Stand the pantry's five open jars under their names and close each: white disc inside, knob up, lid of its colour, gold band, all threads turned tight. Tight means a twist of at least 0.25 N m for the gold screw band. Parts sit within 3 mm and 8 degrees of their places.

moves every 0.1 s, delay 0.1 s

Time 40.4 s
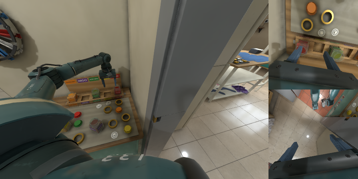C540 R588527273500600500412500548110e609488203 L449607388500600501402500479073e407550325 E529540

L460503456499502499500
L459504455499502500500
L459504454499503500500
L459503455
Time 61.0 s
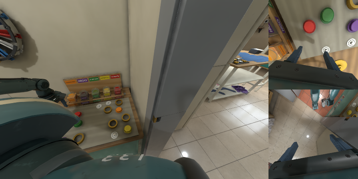C540 R588527273500600500412500548110e609488203 L376624339500600500481500402073e375528276 E529540

L488518473500485500500
L493513485499492500500
L497506495
L500501499500500500500
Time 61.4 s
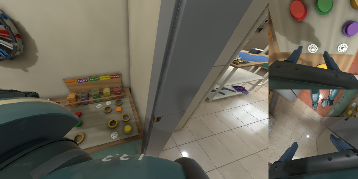C540 R588527273500600500412500548110e609488203 L371632326500600500507500400073e375525271 E529540

hold
hold
hold
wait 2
L498503501500500500460
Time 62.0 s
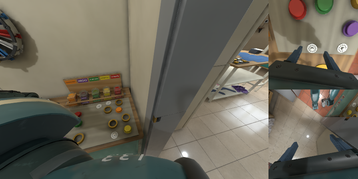C540 R588527273500600500412500548110e609488203 L371632326500600500507500400073e375525271 E529540

L496506502500500500460
L497507502500500500460
L498507501500500500463
L499507501
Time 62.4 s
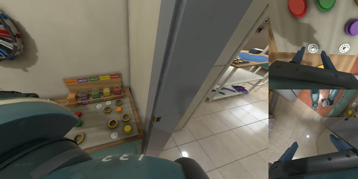C540 R588527273500600500412500548110e609488203 L370634326500600500507500400051e375526273 E529540

L499508500
L499508500
L500508500
L501507500
